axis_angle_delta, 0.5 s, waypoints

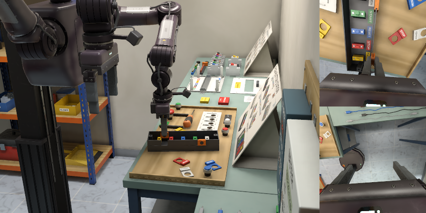R 380 -483 402, 0 0 -100, 0 -100 0, 110. L 393 25 94, 1 0 -100, 19 -98 0, 9. Base. Camera 725 -1306 711, -24 91 -35, 97 24 -4

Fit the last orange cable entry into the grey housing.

right position: 0.0 0.0 0.0; rotation: -0.03 1.00 -0.04 0.1
left position: -0.3 0.2 -1.3; rotation: -0.23 0.75 -0.62 0.6; gripper: 0.0
base: 0.0 0.0 0.0
